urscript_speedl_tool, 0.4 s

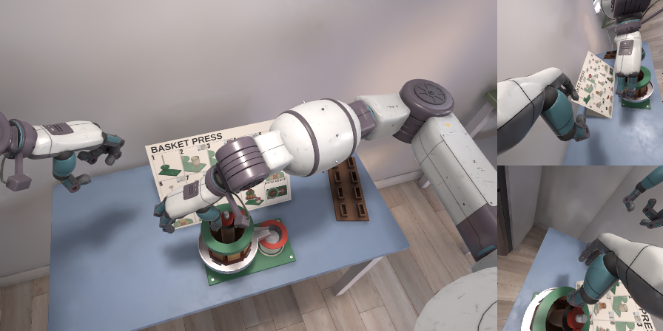R -114 732 322, 0 100 0, -100 0 -2, 84, tips 23 6 153, 30 110 155, 5 110 155. L -302 599 382, 2 100 0, -63 1 -78, 23, tips 24 -28 133, 25 -88 135, 8 -54 93. Base. Camera 1018, 2 83 56, 100 -3 0

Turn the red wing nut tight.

speedl(in_tool([-0.117, -0.025, 0.000, 0.00, 0.00, 0.00]), a=5) # right
rq_move(80) # right
set_thumb([-0.003, 0.000, 0.001]) # right
set_index([0.000, 0.000, 0.000]) # right
set_middle([0.000, 0.000, 0.000]) # right
speedl(in_tool([0.000, 0.000, 0.000, 0.00, 0.00, 0.00]), a=5) # left
rq_move(205) # left
set_thumb([0.000, 0.000, 0.000]) # left
set_index([0.000, 0.000, 0.000]) # left
set_middle([0.000, 0.000, 0.000]) # left
set_base([0.000, 0.000, 0.000])
